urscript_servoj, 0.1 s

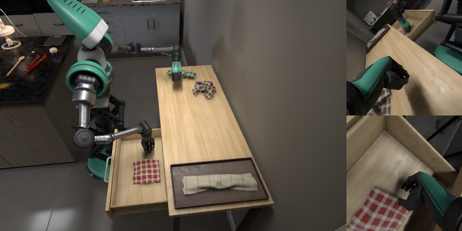R joints -16 62 -10 116 -124 75 119, 280 -363 780, -2 -53 -85, 2 85 -53, 28, tips 15 25 124, 21 68 125, 4 69 125, -13 69 122, -28 71 109. L joints 57 34 -45 71 91 -91 -74, 521 161 950, 0 0 -100, 18 98 0, 0, tips 14 -42 123, 22 -51 126, 4 -50 125, -12 -51 122, -28 -53 109. Torso joints 316. Base. Camera 354 -1139 1863, 9 71 -70, 99 -12 0
servoj([-0.2794, 1.0746, -0.1749, 2.0209, -2.1697, 1.3022, 2.0711]) # right
rq_move(180) # right
set_thumb([0.015, 0.025, 0.124]) # right
set_index([0.021, 0.068, 0.125]) # right
set_middle([0.004, 0.069, 0.125]) # right
set_ring([-0.013, 0.069, 0.122]) # right
set_little([-0.028, 0.071, 0.109]) # right
servoj([1.0012, 0.5862, -0.7840, 1.2446, 1.5817, -1.5821, -1.2959]) # left
rq_move(255) # left
set_thumb([0.014, -0.042, 0.123]) # left
set_index([0.022, -0.051, 0.126]) # left
set_middle([0.004, -0.050, 0.125]) # left
set_ring([-0.012, -0.051, 0.122]) # left
set_little([-0.028, -0.053, 0.109]) # left
set_torso([0.316])
set_base([0.000, 0.000, 0.0000])

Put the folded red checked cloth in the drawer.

servoj([-0.3696, 1.1137, -0.0382, 2.0651, -2.0304, 1.2846, 2.0732]) # right
rq_move(181) # right
set_index([0.021, 0.069, 0.126]) # right
set_middle([0.004, 0.068, 0.125]) # right
set_ring([-0.012, 0.069, 0.122]) # right
set_little([-0.028, 0.070, 0.109]) # right
set_thumb([0.015, -0.045, 0.123]) # left
set_index([0.022, -0.049, 0.125]) # left
set_base([0.000, 0.000, -0.0004])
